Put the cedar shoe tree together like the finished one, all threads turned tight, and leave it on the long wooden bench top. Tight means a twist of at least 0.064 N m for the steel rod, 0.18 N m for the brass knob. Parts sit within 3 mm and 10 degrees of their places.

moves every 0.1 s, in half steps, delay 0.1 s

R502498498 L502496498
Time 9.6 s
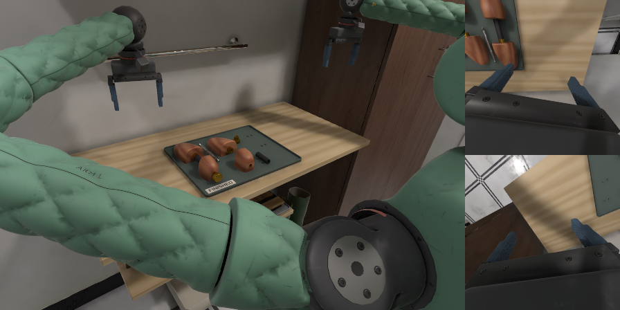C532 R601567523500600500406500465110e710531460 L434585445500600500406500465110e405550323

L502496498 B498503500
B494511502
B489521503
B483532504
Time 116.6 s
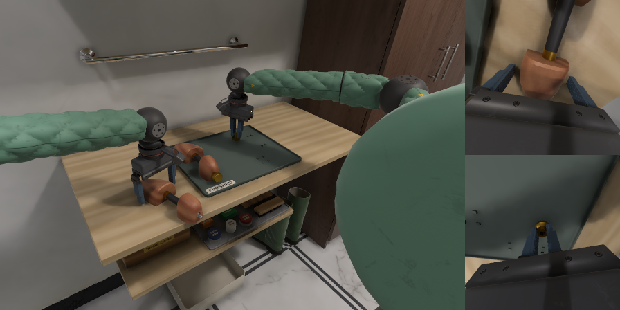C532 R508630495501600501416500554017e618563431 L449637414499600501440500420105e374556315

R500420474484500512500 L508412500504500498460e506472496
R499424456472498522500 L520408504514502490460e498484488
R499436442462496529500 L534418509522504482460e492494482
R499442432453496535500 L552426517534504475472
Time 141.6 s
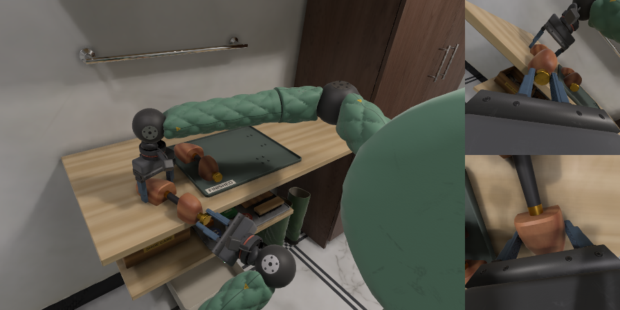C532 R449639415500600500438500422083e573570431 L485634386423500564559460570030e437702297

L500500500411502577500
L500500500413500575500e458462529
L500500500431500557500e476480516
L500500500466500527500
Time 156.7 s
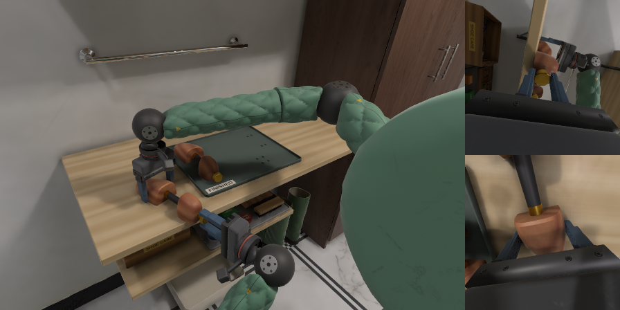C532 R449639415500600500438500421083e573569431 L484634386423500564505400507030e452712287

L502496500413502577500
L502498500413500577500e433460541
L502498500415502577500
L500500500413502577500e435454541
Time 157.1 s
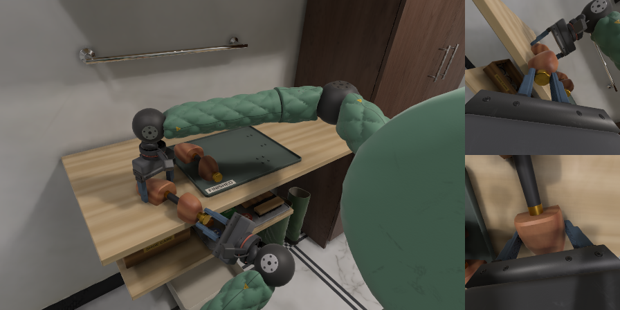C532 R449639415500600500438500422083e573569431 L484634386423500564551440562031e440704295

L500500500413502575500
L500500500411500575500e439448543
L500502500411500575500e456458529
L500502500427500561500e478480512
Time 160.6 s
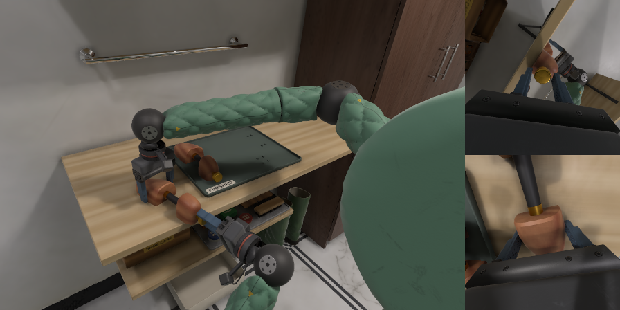C532 R449639415500600500437500422083e573569431 L484634386423500564469413463040e462715281

L500496498593500421500e558516471
L500498498591502421500
L500498498593502421500e556512473
L502498498593500421500e554510475
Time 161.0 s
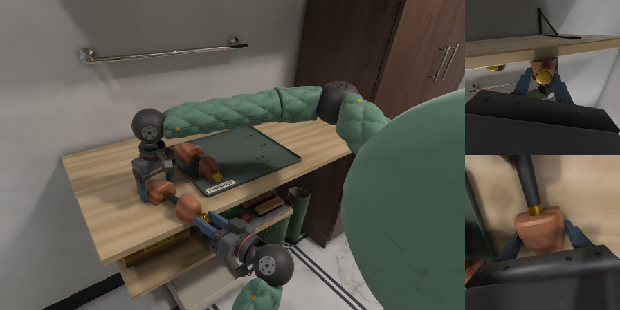C532 R449639415500600500437500422083e573570431 L484634386424500565437481425040e475719275

L502498498593500421500
L502498498591500423500e554504477
L500498498587500425500
L500498498587500425500e550502481
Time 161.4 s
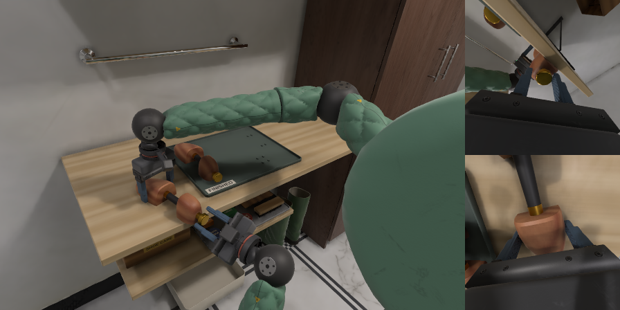C532 R449639415500600500437500422083e573570431 L484634386423500564449561440040e487721269

L500498498589500423500
L500498498591500423481e548500483
L500498498569500443500
L500498498534500473500
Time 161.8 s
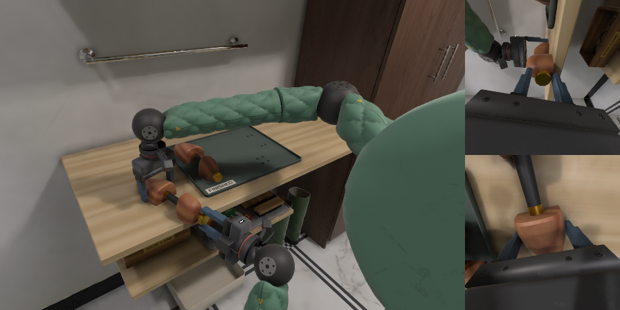C532 R449639415500600500437500422083e573570431 L484634386423500564494600493039e499721265

hold
hold
L500496498478500520500
L500496498443500547500e462502515
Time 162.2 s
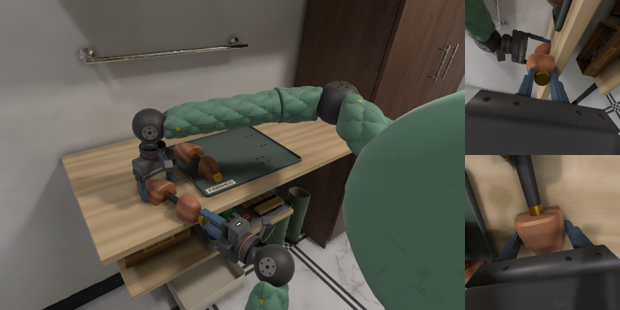C532 R449639415500600500437500422083e573570431 L484634386423500564500600500031e501721264

L500496498419500569500
L498496498413500575500e438502525
L500496498411500579500
L500496498413502577500e434498527
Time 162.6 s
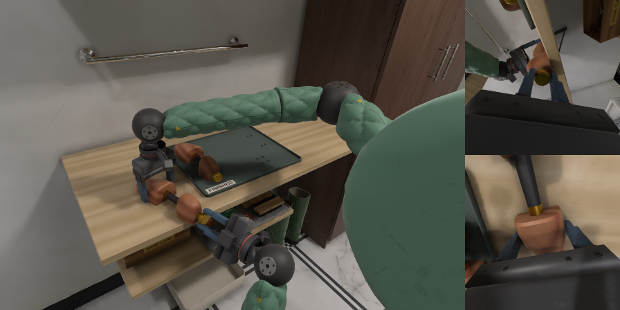C532 R449639415500600499437500422083e573570431 L484634386423500564457574448031e493721267

L500496498411502577500
L500496498413502577500e434492527
L502496498413502577500
L502494500411502579500e430488531
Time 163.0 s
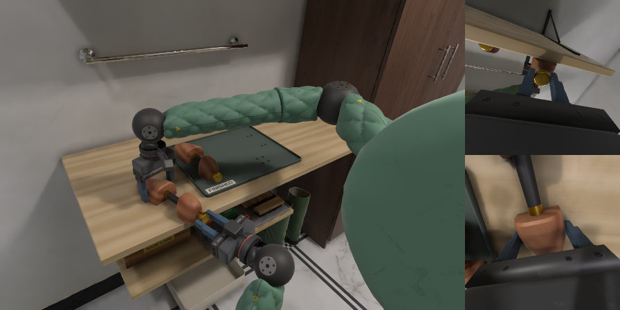C532 R449639415500600499437500422083e573570431 L484634386423500564436500423031e481720272

L502496500413502577500
L502496500411502577500e432484533
L502496498409500579500
L500498498409500577500e437480535
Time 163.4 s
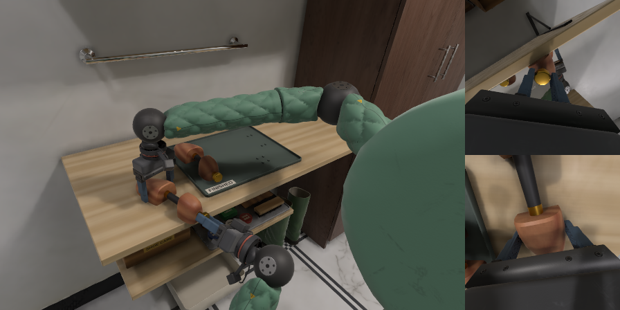C532 R449639415499600499438499422083e573570431 L484634386424499564456427447031e468718278

L500500498409500579500
L500498500411500577500e437476537
L500498500411498577500
L500498500409498577500e437470541
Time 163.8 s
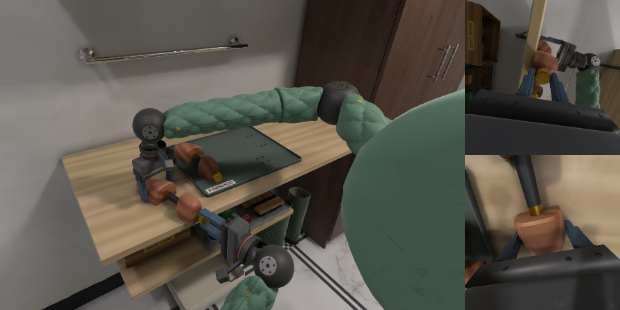C532 R449639415499600499438499422083e573570431 L484634386424500564506400506032e456713284

L500498500409500577500
L500498500411500577500e435464541
L500496498409500579500
L500494498411500577500e435456543
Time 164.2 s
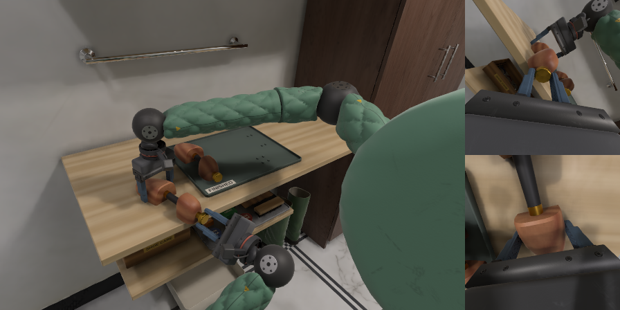C532 R449639415500600499437499422083e573570431 L484634386423500564551439561031e444707292

L500496500431500559500
L500496500466500531500
L502498500490500510500
hold
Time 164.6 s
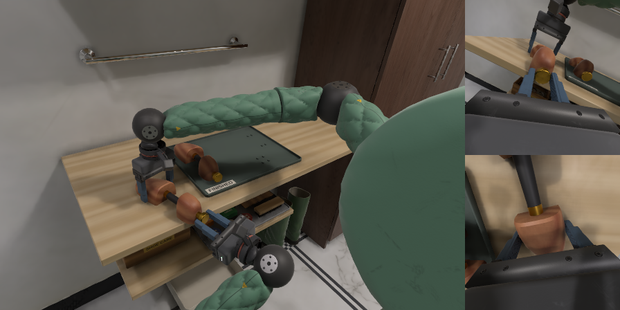C532 R449639415499600499438499422083e573570431 L484634386423499564563485576031e435701298

L502496500498500502520
hold
L500496500500502500500
hold
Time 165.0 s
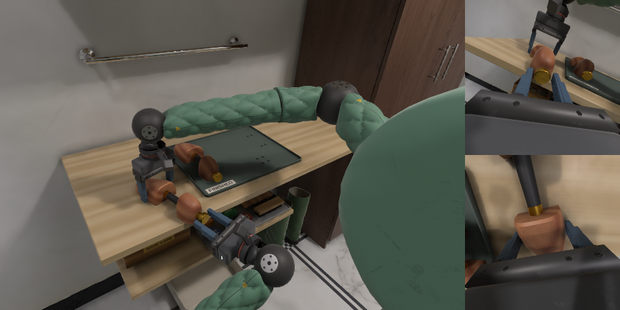C532 R449639415500600500438500422083e573570431 L484634386423500564563486576049e435701299

hold
L506498494
L510498490e520514488
R498498500 L518498484e542530477
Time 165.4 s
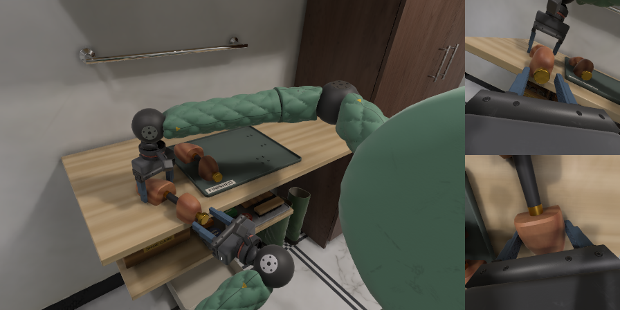C532 R449639415500600500437500422083e573569431 L484634386424500565564486576051e434701298

R494498504 L526498476e560540467
R486498512 L532498472e571542461
R478498518 L534498469e577540455
R472498522 L530498474e569532459
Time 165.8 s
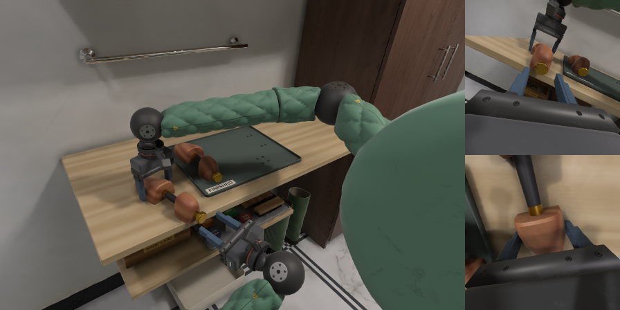C532 R447639416500600500437500422083e572570431 L490634381424500565564486576051e446708293

R470498524 L520498480e550524467
R466498527 L512498488e530514480
R466498527 Le510504492
R468498526
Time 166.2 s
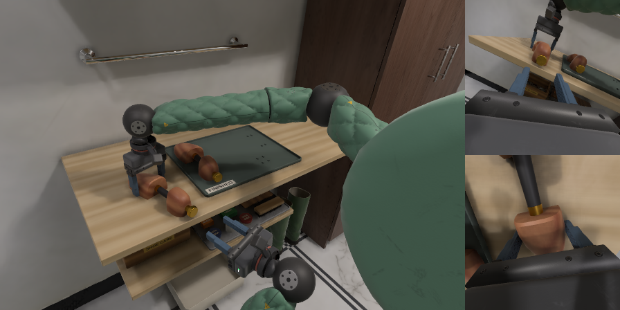C532 R440639422500600499437499422083e566571430 L494634378424500565564486576051e458714286

R474498522
R480498516
R488498512502500500523
R494498506
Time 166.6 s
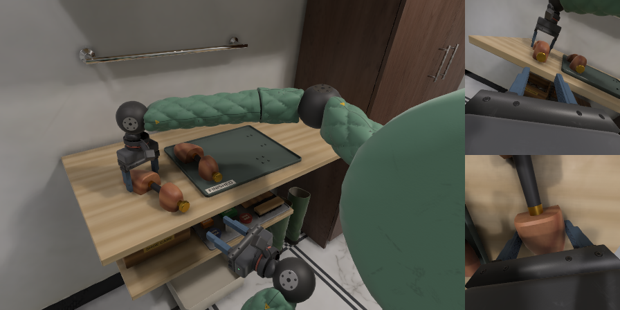C532 R435639426500600499437500422083e561571428 L493634378424500565564486576051e458714286

hold
hold
hold
hold
hold
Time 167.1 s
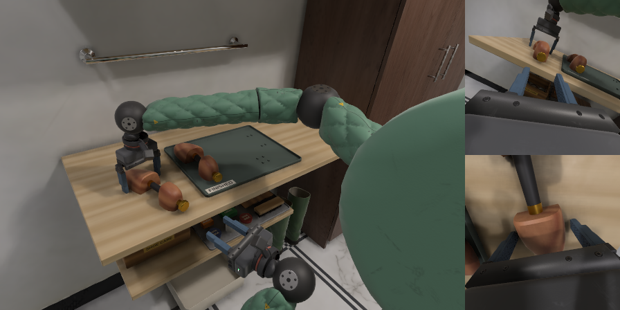C532 R434639427500600500437500422106e560571428 L493634378424500565564486576051e458714286

hold
L502498500
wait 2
R500494498 L502498498
R500486498
R502474498
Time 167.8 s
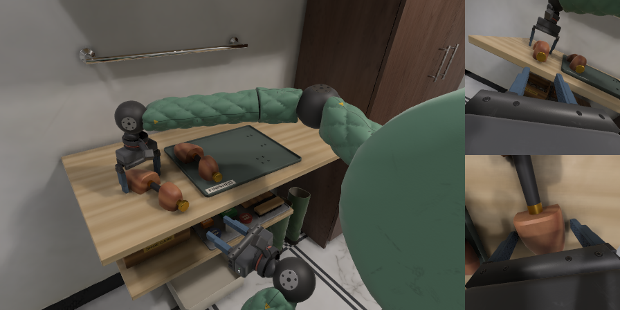C532 R434639427500600500437500422106e560571428 L494634378424500565564486576051e458714286

R502450498
R502428498
R500406498
R502396498
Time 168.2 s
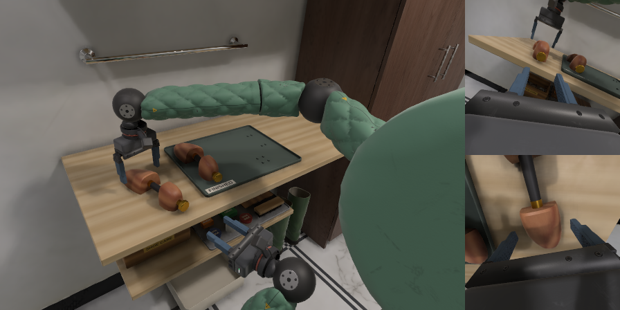C532 R435628427500600500437500422106e560567427 L494634378424500565564486576051e458714286

R502404498
R500416500e494464490
R500440500
R500462500
